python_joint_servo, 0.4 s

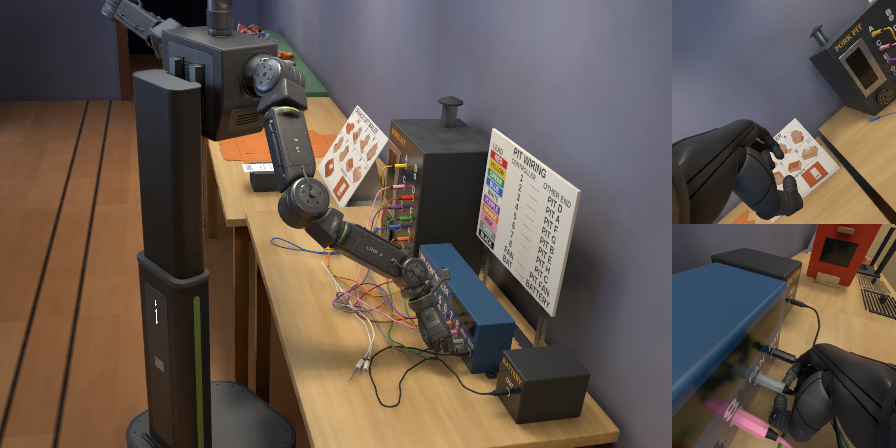R joints -29 39 26 64 18 -38 115, 201 -694 36, 50 -7 -86, -49 -85 -21, 4, tips 14 27 90, 15 51 91, 5 36 58, -8 34 52, -18 33 48. L joints 24 107 -53 135 21 -7 63, 399 298 354, 29 -17 -94, -81 47 -34, 13, tips 14 -22 90, 14 -58 92, 5 -37 62, -8 -34 55, -18 -33 50. Torso joints 931. Base. Camera -1006 -1518 994, 64 65 -42, 73 -68 5
right.servo_j([-0.512, 0.677, 0.450, 1.123, 0.313, -0.663, 2.003])
right.gripper.move(0.004)
right.move_thumb(0.014, 0.027, 0.090)
right.move_index(0.015, 0.051, 0.091)
right.move_middle(0.005, 0.036, 0.058)
right.move_ring(-0.008, 0.034, 0.052)
right.move_little(-0.018, 0.033, 0.048)
left.servo_j([0.427, 1.860, -0.930, 2.359, 0.374, -0.114, 1.100])
left.gripper.move(0.013)
left.move_thumb(0.014, -0.022, 0.090)
left.move_index(0.014, -0.058, 0.092)
left.move_middle(0.005, -0.037, 0.062)
left.move_ring(-0.008, -0.034, 0.055)
left.move_little(-0.018, -0.033, 0.050)
torso.move(0.931)
base.move(0.000, 0.000, 0.000)

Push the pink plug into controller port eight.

right.servo_j([-0.571, 0.680, 0.488, 1.209, 0.331, -0.710, 2.009])
right.gripper.move(0.011)
right.move_thumb(0.015, 0.024, 0.091)
right.move_index(0.014, 0.056, 0.092)
right.move_middle(0.005, 0.036, 0.063)
right.move_ring(-0.008, 0.034, 0.054)
right.move_little(-0.018, 0.033, 0.050)
left.servo_j([0.428, 1.860, -0.931, 2.359, 0.374, -0.113, 1.101])
left.move_thumb(0.014, -0.021, 0.090)
left.move_middle(0.005, -0.036, 0.062)
